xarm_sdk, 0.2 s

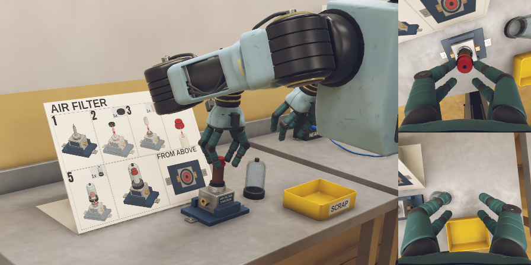R 512 -245 176, 43 -1 -90, -2 -100 0, 50, tips 18 -33 131, 19 33 131, -19 33 131, -19 -33 131. L 477 8 143, 0 0 -100, -19 -98 0, 30, tips 18 23 131, 19 -23 131, -19 -23 131, -19 23 131. Base. Camera -535 913 585, 75 -61 -27, -62 -78 6
right.set_servo_cartesian([512.4, -244.6, 175.7, -179.9, -25.4, -1.3])
right.set_gripper_position(381)
right.move_thumb(18.3, -33.3, 130.6)
right.move_index(18.6, 33.0, 131.4)
right.move_middle(-18.6, 33.2, 131.3)
right.move_ring(-18.6, -33.1, 131.4)
left.set_servo_cartesian([477.2, 7.9, 143.4, -179.7, -0.1, -11.2])
left.set_gripper_position(230)
left.move_thumb(18.2, 23.4, 131.0)
left.move_index(18.6, -23.0, 131.5)
left.move_middle(-18.6, -22.9, 130.8)
left.move_ring(-18.6, 22.5, 131.0)
base.move(0.0, 0.0, 0.0)

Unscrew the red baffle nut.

right.set_servo_cartesian([512.3, -244.6, 175.7, -179.8, -25.3, -1.3])
right.set_gripper_position(382)
right.move_thumb(18.4, -34.1, 130.2)
right.move_index(18.6, 32.9, 131.4)
right.move_middle(-18.6, 33.1, 131.4)
right.move_ring(-18.6, -33.0, 131.4)
left.set_servo_cartesian([483.2, 19.6, 142.8, -179.7, -0.1, -51.7])
left.set_gripper_position(229)
left.move_index(18.6, -22.8, 131.5)
left.move_middle(-18.6, -22.3, 131.2)
left.move_ring(-18.6, 22.8, 131.0)
base.move(0.0, -0.1, 0.0)
